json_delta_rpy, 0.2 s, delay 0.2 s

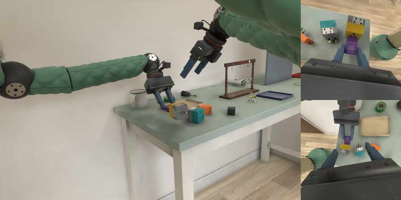R 700 -447 997, 30 56 -78, 88 -47 0, 84. L 729 -351 867, -50 -42 -76, -64 77 0, 36. Camera -61 -489 1100, 94 25 -25, 23 -97 -8

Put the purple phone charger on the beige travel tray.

{"left": {"position": {"x": 8.3, "y": 3.2, "z": 16.4}, "rotation": {"roll": -0.2, "pitch": -0.2, "yaw": 7.0}, "grip": 0.24}}
